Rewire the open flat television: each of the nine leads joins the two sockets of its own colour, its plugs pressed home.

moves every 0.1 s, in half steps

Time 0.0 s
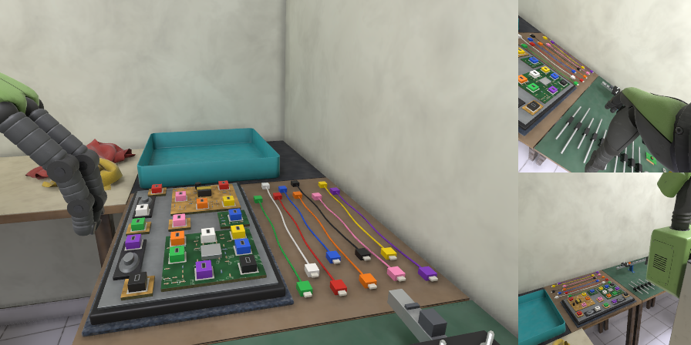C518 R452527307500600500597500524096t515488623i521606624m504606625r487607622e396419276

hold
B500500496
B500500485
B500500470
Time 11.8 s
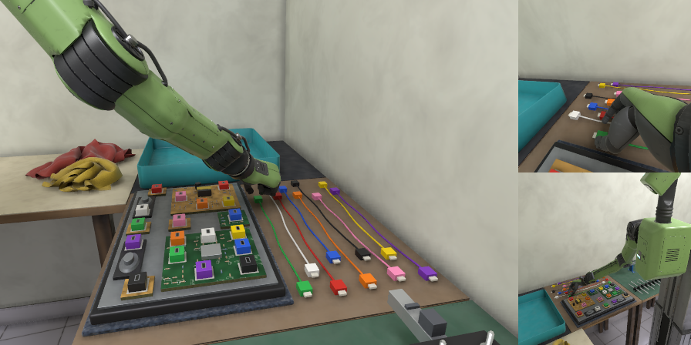C518 R498582455487579560598501520015t515526624i515568625m506543574r490540566e448503369

R503526496
R500522498
R500514500
R500508502502500500500
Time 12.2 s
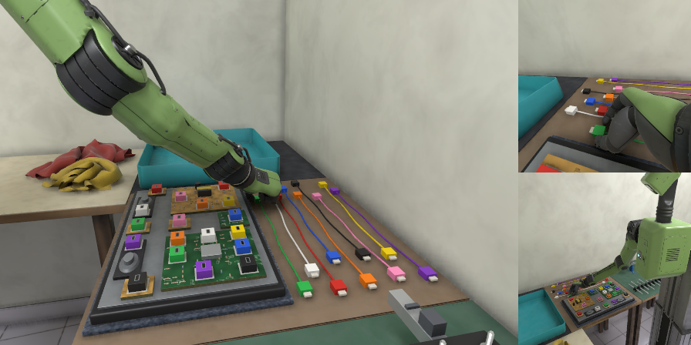C518 R499586454487579560598501520013t515527624i515568625m506543574r490540566e446505373

R502504502504500501500t500498501
R504504501510500502500t500497501
R506506499513500504500
R507506497515500505500t499497500i499501500
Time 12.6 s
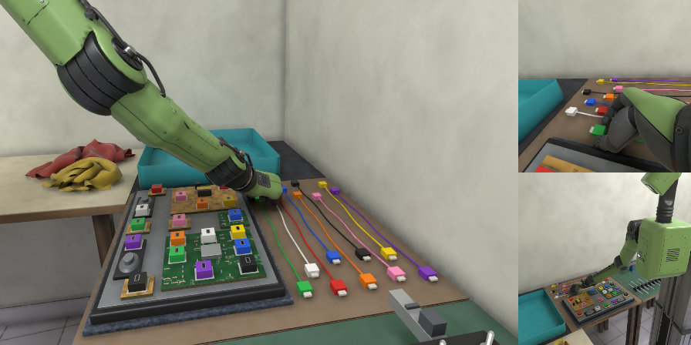C518 R499587454486575564598502520014t516526625i516567625m506543574r490540566e445506375

R507506497513500504500t499498500
R504504499510500502500
R502504498506500501500t499502500i499501501
R502504498502500500500t499511500i500493501
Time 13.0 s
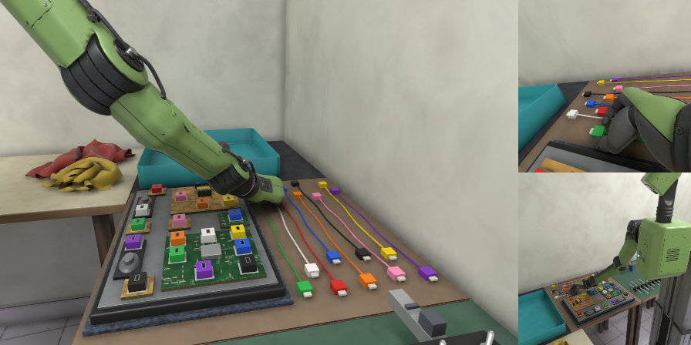C518 R500587454483569571598502521016t516524625i515566625m506543574r490540566e445506378

Rt500507499i500497500r500500499
Rt500515496i501488496m500500497r500500497
Rt501520494i503481493
Rt501519494i503481493m500500497r500500497
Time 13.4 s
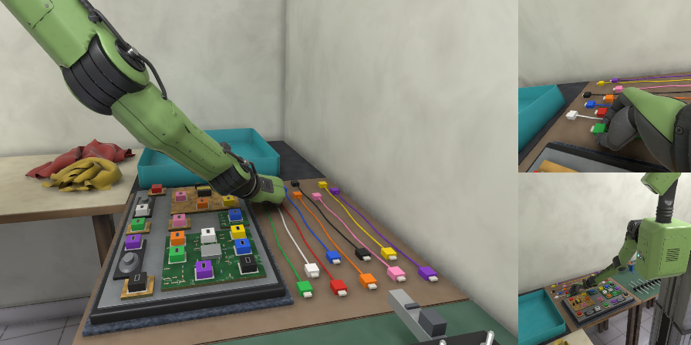C518 R500587454484568571598502521006t516532624i516562625m506543572r490540564e445506378

Rm500500497r500500497
Rm500500497
Rm500500497r500500497
Rm500500497r500501497
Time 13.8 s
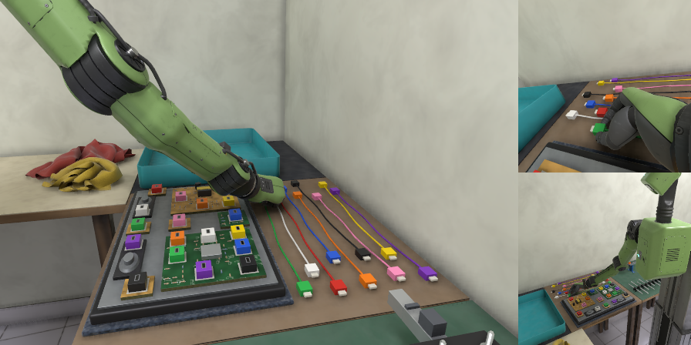C518 R500587454484568571598502521005t516533624i516562625m506544568r490540560e445506378

R501482492501492496500
R505454485504480489500m500500497r500501497
R499424471503464482500t501517495i502482494m500500497
R482410454498450479500t501516495i502483494m500500497r500501498
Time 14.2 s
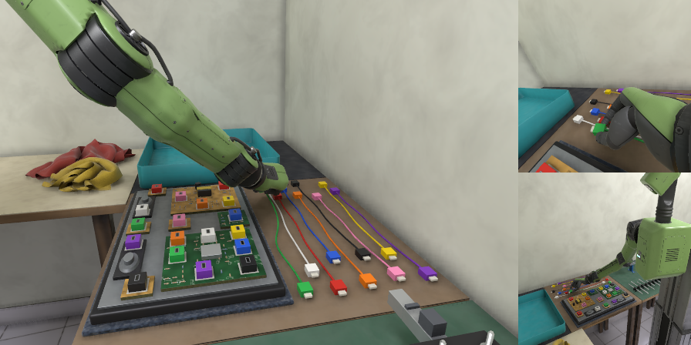C518 R500578451479569569594494534005t515533624i515562625m506544565r490541557e450501368

R463420447488444476500t501517494i503482494m500501498
R447446452481444470500t502518494r500502499
R444470462476448465500m500501499
R447484468474450461500
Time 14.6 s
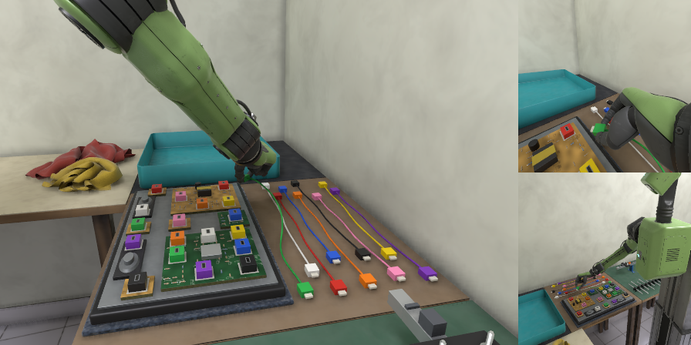C518 R491566440472583549570483569006t515533624i515562625m506545563r490543556e460485351

R450492471475452459500
R452496471475452457500
R454496472477452457500
R454498472477452459500
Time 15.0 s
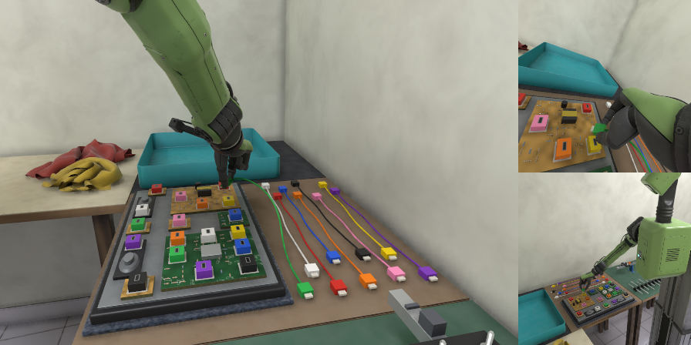C518 R480566432491597522530481594006t515533624i515562625m506545563r490543556e465475347

R451500469479452460500
R449498469479450460500
R444498462481448460500
R439500457480448462500
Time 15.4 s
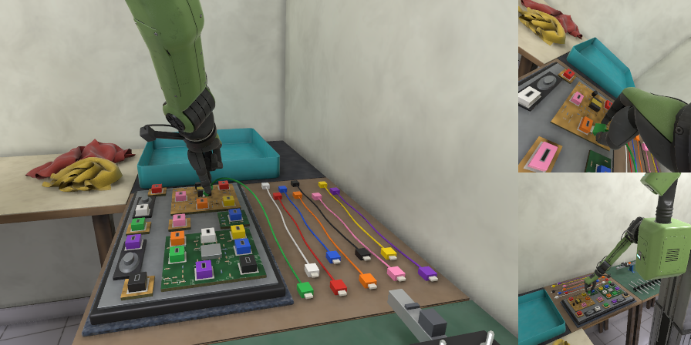C518 R469566424515598508489493599006t515533624i515562625m506545563r490543556e468468346

R441500457483454469500t502515495i503484494
R446498462488462478500t501517494i503482493
R464498475492476488500i503482494
R486498489497490495500t501512497i502488497
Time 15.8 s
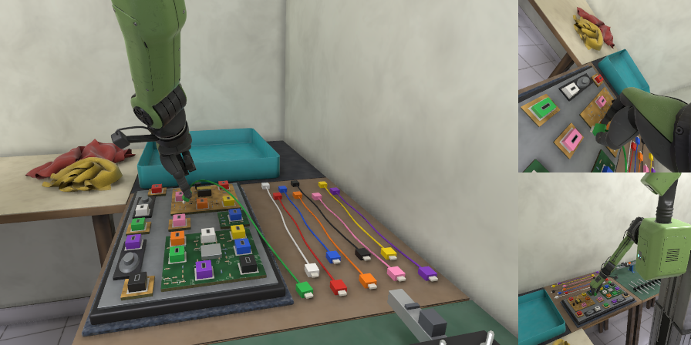C518 R460566417528596506466504594006t515532624i516562625m506545563r490543556e467466343

Rt500508498i501492498
hold
R500500500500500502500t501508498
hold
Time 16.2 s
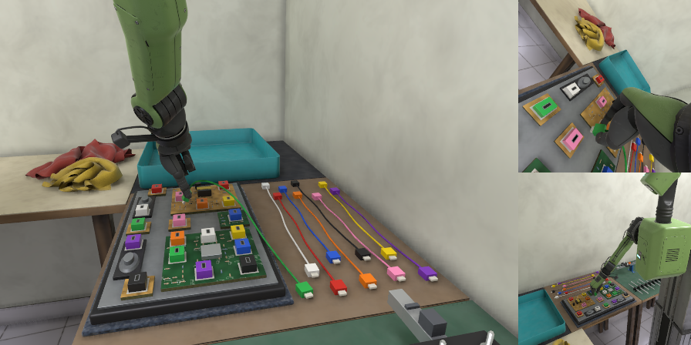C518 R460566417528596506465504594007t515532624i515562626m506545563r490543556e468465343

B498500498
B489500487
B476501468
R501500492 B465502452
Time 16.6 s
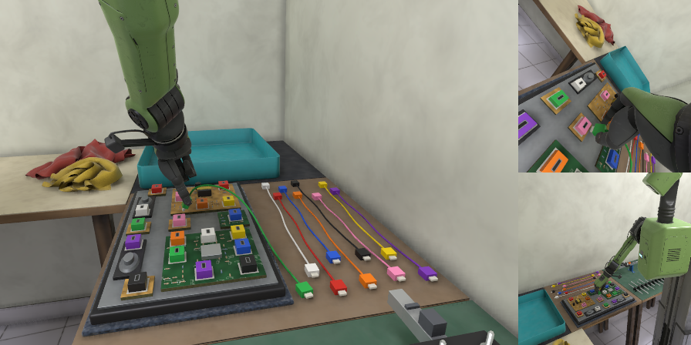C518 R462566409528596504469505595007t515532625i515562626m506545563r490543556e466465333

B460502447
B464501455
B475501468
hold
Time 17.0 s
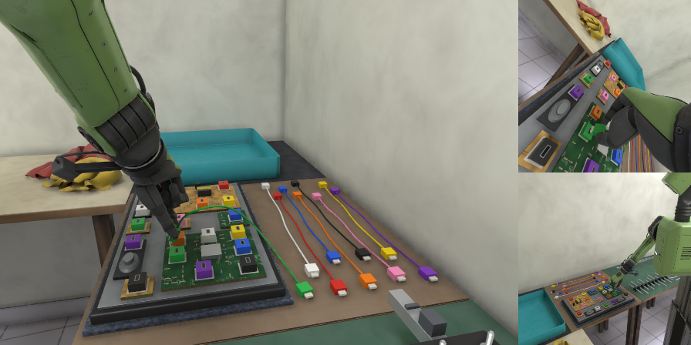C518 R463566375529596502483503599007t515532625i515562626m506545563r490543556e458465303

R500500514
hold
hold
R499500494
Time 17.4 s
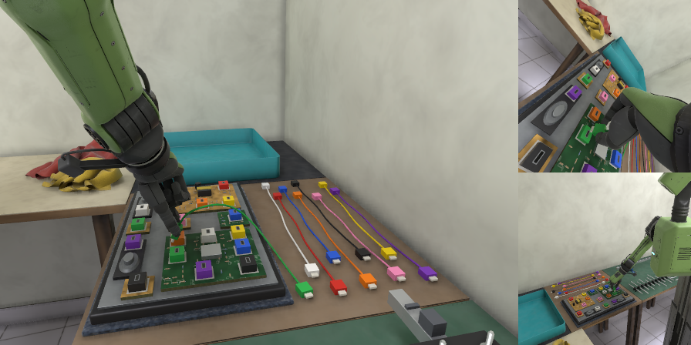C518 R464566379528596501483504598007t515532625i515562626m506545563r490543556e458465303

hold
hold
hold
R500500500
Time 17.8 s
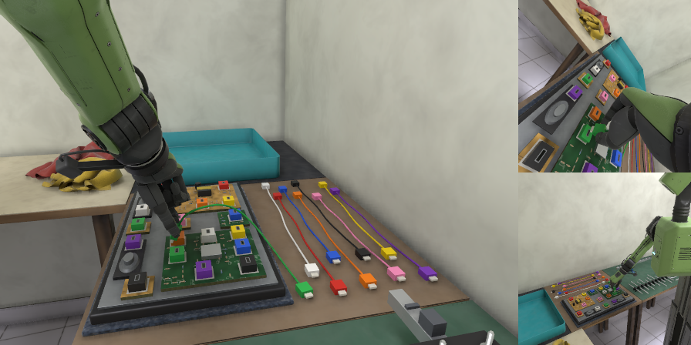C518 R463566378528596501483504598007t515532625i515562626m506545563r490543556e458465303

hold
hold
R498498498498500500500
hold
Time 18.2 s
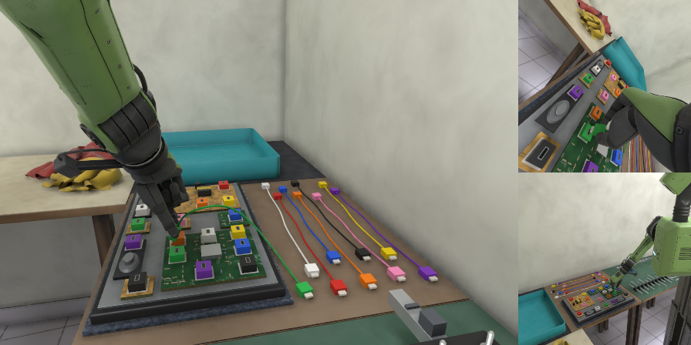C518 R463565377529596500483505598007t515532625i515562626m506545563r490543556e458465303

hold
hold
hold
hold
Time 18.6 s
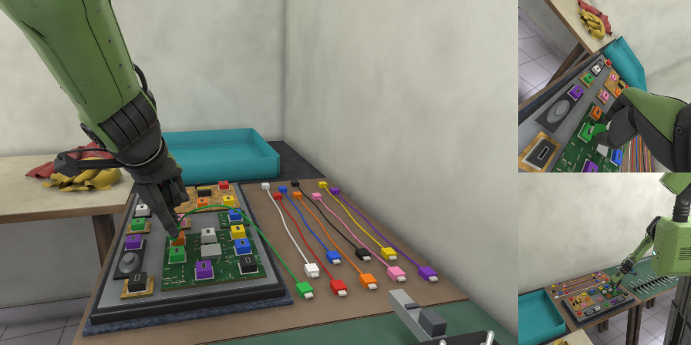C518 R463565377529596500483505598007t515532625i515562626m506545563r490543556e458464303

R508506501505502505500
R514510502510504510500
R512514500509504506500
R506514499505502497500
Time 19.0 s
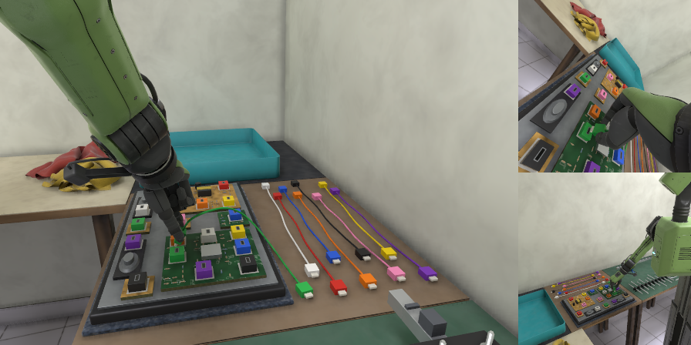C518 R465568377525597505485499599007t515532625i515562626m506545563r490543556e457466303

R500512500503500492500
R498510502503500494500
R498508500501500496500
R500506500501500496500
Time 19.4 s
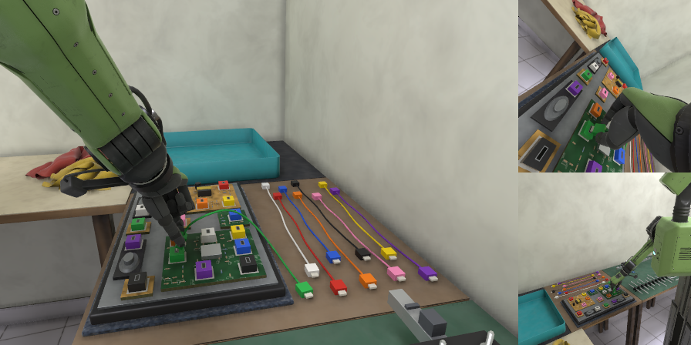C518 R465570377528596506485498599007t515532625i515562626m506545563r490543556e453471301

R498504500
hold
R496502497t500510497i501491497
R494502497t501512497i502489497
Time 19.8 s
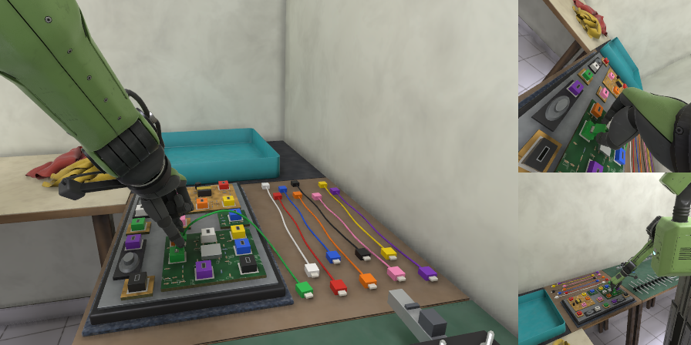C518 R465570377529595506485498599006t514532624i515562625m506545563r490543556e452472300

R492500499t501513496i502487496
R492500499t503515495i503485495
R490502496500500502500t503516495i503483494
R490502496t504518494i503481493
